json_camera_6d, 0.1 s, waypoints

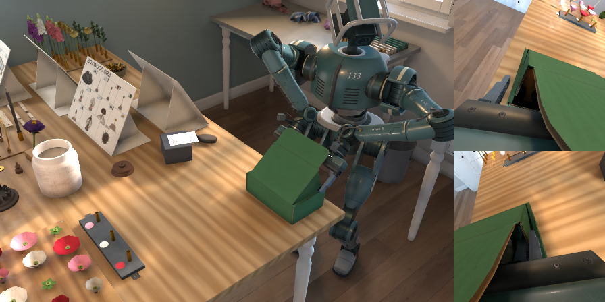R 172 27 1710, -60 80 -3, -57 -40 72, 2. L 295 109 1590, -61 80 -1, -67 -50 56, 76. Base. Camera 1109, 0 -82 -57
{"right": {"position": [0.172, 0.027, 1.710], "rotation": [-0.561, -0.455, -0.691, -0.565, -0.399, 0.722], "gripper": 0.002}, "left": {"position": [0.295, 0.109, 1.590], "rotation": [-0.435, -0.347, -0.831, -0.666, -0.497, 0.556], "gripper": 0.076}, "base": [0.000, 0.000, 0.000]}

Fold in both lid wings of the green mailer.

{"right": {"position": [0.172, 0.031, 1.710], "rotation": [-0.580, -0.431, -0.691, -0.556, -0.411, 0.723], "gripper": 0.000}, "left": {"position": [0.296, 0.109, 1.590], "rotation": [-0.431, -0.345, -0.834, -0.670, -0.497, 0.551], "gripper": 0.088}, "base": [0.000, 0.000, 0.000]}
